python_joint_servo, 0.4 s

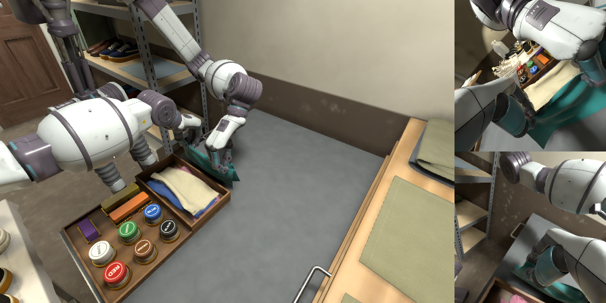R joints 52 39 -86 121 49 -49 5, 348 69 102, -11 2 -99, 21 98 0, 0, tips 22 50 152, 31 67 154, 7 65 154. L joints 28 28 -36 105 63 -78 -65, 520 39 103, 15 -3 -99, 20 98 0, 0, tips 22 -49 151, 31 -67 154, 6 -65 153. Torso joints 562. Base. Camera 804 -412 606, -39 66 -64, 87 50 -2
right.servo_j([0.901, 0.680, -1.499, 2.108, 0.862, -0.860, 0.079])
right.gripper.move(0.000)
right.move_thumb(0.022, 0.050, 0.152)
right.move_index(0.031, 0.067, 0.154)
right.move_middle(0.007, 0.065, 0.154)
left.servo_j([0.484, 0.490, -0.631, 1.824, 1.108, -1.353, -1.138])
left.gripper.move(0.000)
left.move_thumb(0.022, -0.049, 0.151)
left.move_index(0.031, -0.067, 0.154)
left.move_middle(0.006, -0.065, 0.153)
torso.move(0.562)
base.move(0.000, 0.000, 0.000)

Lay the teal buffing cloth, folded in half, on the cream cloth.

right.servo_j([0.874, 0.761, -1.502, 2.140, 0.843, -0.794, 0.038])
right.move_thumb(0.024, 0.067, 0.145)
right.move_index(0.029, 0.053, 0.149)
right.move_middle(0.006, 0.059, 0.151)
left.servo_j([0.499, 0.434, -0.671, 1.808, 1.049, -1.377, -1.085])
left.move_thumb(0.024, -0.065, 0.145)
left.move_index(0.030, -0.054, 0.149)
left.move_middle(0.006, -0.061, 0.151)
